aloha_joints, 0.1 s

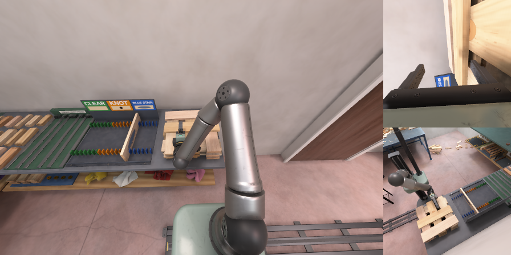R joints 3 50 41 139 27 -94 63, 515 194 152, 98 3 -18, -18 0 -98, 96. Torso joints 578. Base. Camera 11 148 738, 67 -2 -74, -3 -100 0
[0.046, 0.866, 0.722, 2.430, 0.474, -1.640, 1.104, 0.87, 0.578, 0.000, 0.000, 0.000]

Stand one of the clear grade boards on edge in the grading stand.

[0.051, 0.894, 0.690, 2.366, 0.433, -1.596, 1.092, 0.87, 0.579, 0.000, 0.000, 0.000]
